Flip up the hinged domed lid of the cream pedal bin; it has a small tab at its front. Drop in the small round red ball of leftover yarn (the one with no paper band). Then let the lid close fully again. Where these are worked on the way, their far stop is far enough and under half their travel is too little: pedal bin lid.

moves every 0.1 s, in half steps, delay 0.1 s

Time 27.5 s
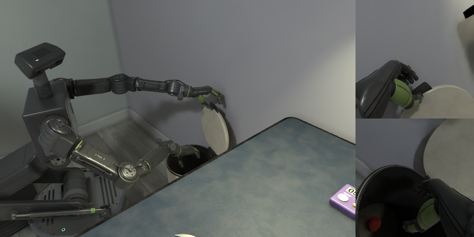C533 R493765557515598509572483568076t515501624i521592626m504592626r488593622l473591608e430708471 L531689570559580490419559492032t515477624i521429625m504429625r488429621l473427609e410662595

hold
hold
R497496499
R495494498
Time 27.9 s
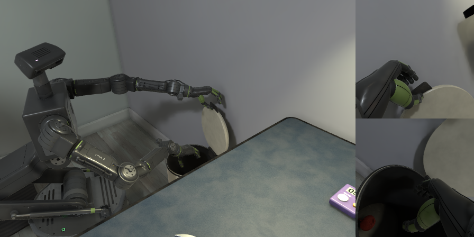C533 R493765557515598509572483568076t515501624i521592626m504592625r488593622l473593608e430708471 L531689570559580490419559492032t515477624i521429625m504429625r488429621l473427609e410662595

hold
hold
hold
hold
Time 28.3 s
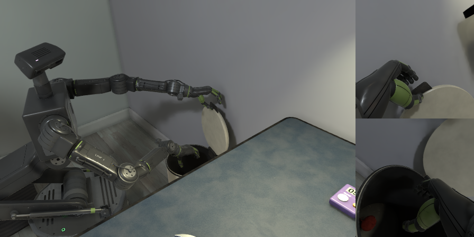C533 R493764556515598509572483568076t515501624i521592626m504592625r488593622l473593608e430708471 L531689570559580490419559492032t515477624i521429625m504429625r488429621l473427609e410662595

hold
hold
hold
hold
